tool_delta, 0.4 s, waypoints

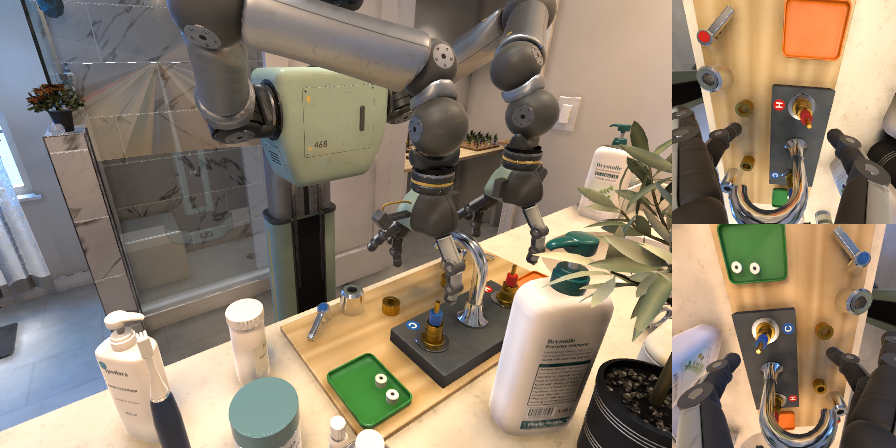R 134 313 487, -1 100 2, -53 -2 85, 100, tips 0 -61 145, 23 102 129, 0 57 146, -23 102 129. L 312 312 596, -1 100 3, 53 3 -85, 100, tips 0 61 145, 23 -100 132, 0 -57 147, -23 -103 129. Base. Camera 467, -1 41 91, 100 1 0

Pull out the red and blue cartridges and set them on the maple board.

R498487502498500500473t500511500i500500500m500482500r500500500 L499514502502500500474t500490499i500497497m500517499r500500500 B500500500
